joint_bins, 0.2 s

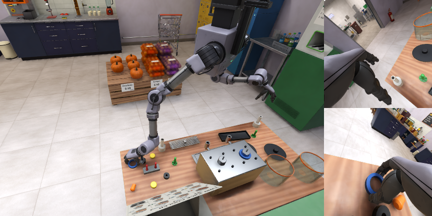R joints -43 32 57 20 -50 149, -149 -631 15, 0 0 -100, -88 -47 0, 60, tips 14 9 124, 24 83 125, 5 84 125, -11 40 61, -27 38 55. L joints -21 7 133 -14 -81 33, 340 340 292, 0 0 -100, -87 -50 0, 96, tips 15 12 123, 26 -105 124, 5 -106 125, -16 -106 122, -40 -102 103. Torso joints 607. Base. Camera 388 -985 1038, -49 59 -64, 75 66 3

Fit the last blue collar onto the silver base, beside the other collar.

128 128 128 128 128 128 120 128 128 128 128 128 128 128 128 128 128 129 127 128 128 128 128 128 128 128 128 128 255 128 128 128 128 128 128 128 128 128 128 128 128 128 128 128 128 128 128 128
